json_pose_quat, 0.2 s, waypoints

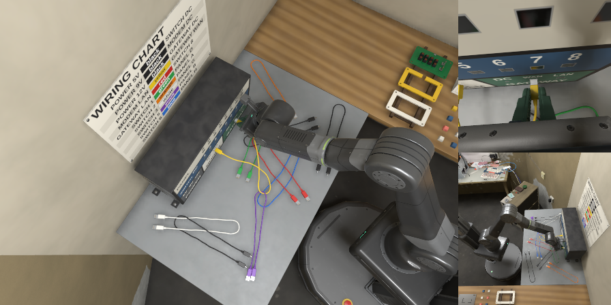R 734 108 829, 50 14 -85, 27 -96 0, 12. Base. Camera 436 434 1878, 23 -20 -95, -68 -73 -1
{"arm": {"position": [0.734, 0.108, 0.829], "rotation": [0.036, -0.953, -0.134, -0.268], "gripper": 0.012}, "base": [0.000, 0.000, 0.000]}

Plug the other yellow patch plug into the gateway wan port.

{"arm": {"position": [0.744, 0.110, 0.829], "rotation": [0.036, -0.953, -0.134, -0.269], "gripper": 0.000}}
